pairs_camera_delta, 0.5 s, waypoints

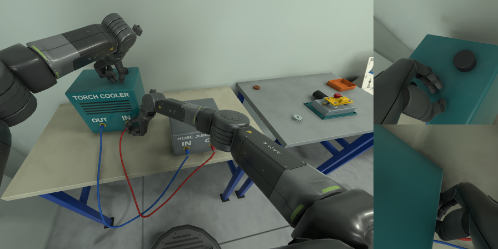R -279 15 680, -95 24 19, 30 63 71, 0, tips 13 41 123, 24 58 125, 6 55 124, -10 43 56, -22 41 51. L -284 -184 596, -2 61 79, 91 33 -23, 18, tips 16 -31 123, 23 -63 125, 6 -64 125, -10 -41 66, -21 -39 59. Base. Head -9 46. Camera 562, 0 -69 -73

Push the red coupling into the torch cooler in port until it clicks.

R: position x=+4 y=-14 z=+10 rotation rx=+0.8 ry=+0.6 rz=+0.9 grip=-1 thumb thumb_x=+10 thumb_y=+43 thumb_z=-29 index index_x=-6 index_y=-24 index_z=-12 middle middle_x=-1 middle_y=-22 middle_z=-13 ring ring_x=+0 ring_y=+0 ring_z=+0 little little_x=+0 little_y=+0 little_z=+0 | L: position x=-1 y=+13 z=+12 rotation rx=-1.0 ry=-0.6 rz=+0.7 grip=+7 thumb thumb_x=-3 thumb_y=+6 thumb_z=+2 index index_x=+1 index_y=-2 index_z=-1 middle middle_x=+0 middle_y=-2 middle_z=+0 ring ring_x=+0 ring_y=+1 ring_z=+0 little little_x=+0 little_y=+0 little_z=+1 | base forward=+0 left=+0 turn_left=+0.0
